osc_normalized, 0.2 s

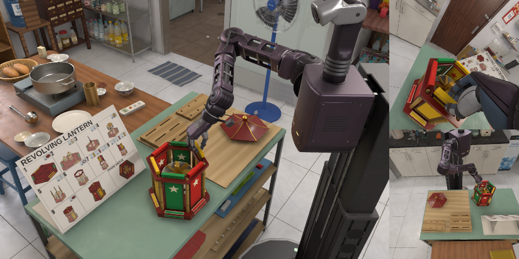R 426 -78 228, -2 -1 -100, 91 42 -2, 8, tips 13 26 104, 20 47 105, 5 47 105, -8 33 53, -17 31 48. Base. Camera 405 853 1049, 3 -78 -62, -100 -3 0

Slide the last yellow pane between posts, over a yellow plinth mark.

[-0.001, 0.000, -0.026, 0.000, 0.000, 0.000, 1.00, 0.000, 0.000, 0.000, 0.000, 0.000, 0.000, 0.000, 0.000, 0.000, 0.000, 0.000, 0.000, 0.000, 0.000, 0.000, 0.000, 0.000, 0.000]
